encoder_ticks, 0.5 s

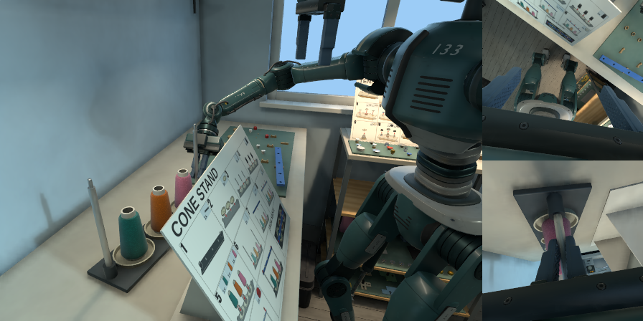R joints 72 46 -94 71 -51 43 110, 585 -192 910, 26 67 -69, -93 36 0, 11. L joints 127 13 -89 92 -53 98 -98, 352 -9 1257, 0 0 -100, 0 -100 0, 110. Torso joints 454. Base. Camera 581 539 1295, -15 -89 -42, -99 16 3
2872,2571,978,2853,1472,2532,3304,11,3495,2201,1036,3099,1443,3158,930,110,454,0,0,2048

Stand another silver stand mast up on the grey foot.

2864,2566,978,2841,1475,2536,3298,26,3495,2201,1036,3099,1443,3158,930,110,454,0,0,2048
